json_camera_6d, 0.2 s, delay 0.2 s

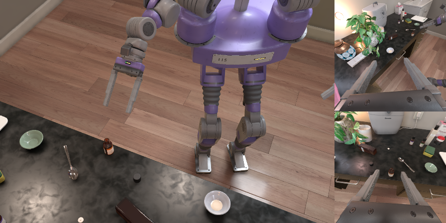R -146 -17 1028, -29 96 -2, -93 -28 23, 63. L 403 -7 821, -76 60 26, -37 -72 58, 80. Camera 927, 0 -64 -77
{"right": {"position": [-0.146, -0.017, 1.028], "rotation": [-0.220, -0.085, -0.972, -0.931, -0.279, 0.235], "gripper": 0.063}, "left": {"position": [0.403, -0.007, 0.821], "rotation": [-0.535, -0.350, -0.769, -0.368, -0.723, 0.584], "gripper": 0.080}}

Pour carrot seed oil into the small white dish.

{"right": {"position": [-0.165, 0.037, 1.068], "rotation": [-0.217, -0.055, -0.975, -0.937, -0.267, 0.223], "gripper": 0.060}, "left": {"position": [0.403, -0.007, 0.821], "rotation": [-0.534, -0.350, -0.769, -0.367, -0.724, 0.584], "gripper": 0.080}}
